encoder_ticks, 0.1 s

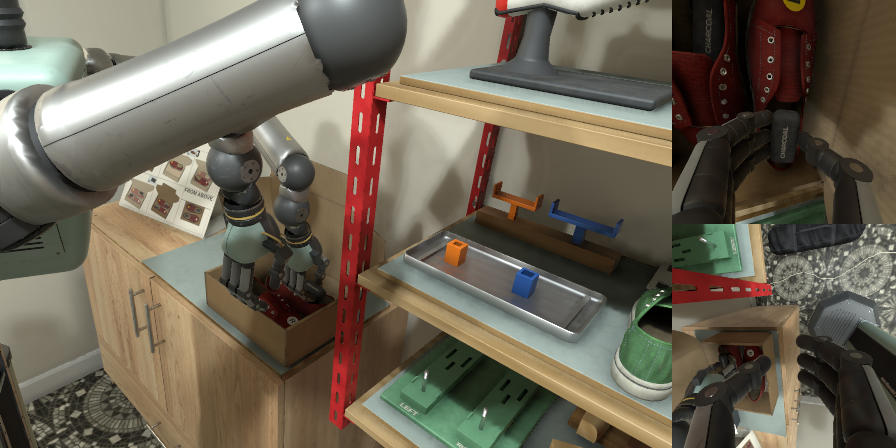R joints 120 25 -114 143 -63 -3 -1, 365 -86 298, 19 8 -98, -89 -41 -20, 28, tips 0 -24 144, 23 22 147, 0 22 146, -23 22 146. L joints 89 25 -119 99 -63 -22 7, 543 155 113, 27 12 -96, 88 38 29, 27, tips 0 23 144, 23 -21 146, 0 -21 146, -23 -22 146. Torso joints 859. Base. Camera 199 -739 755, 36 82 -44, 92 -38 6
3415,2332,751,3670,1332,2010,2036,28,0,-24,144,23,22,147,0,22,146,-23,22,146,3062,2330,693,3178,1330,1795,2129,27,0,23,144,23,-21,146,0,-21,146,-23,-22,146,859,0,0,2048

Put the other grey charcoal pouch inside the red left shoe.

3415,2332,751,3670,1332,2010,2035,28,0,-24,144,23,22,146,0,22,146,-23,22,146,3062,2332,693,3179,1332,1793,2128,29,0,24,144,23,-22,146,0,-22,146,-23,-23,146,859,0,0,2048
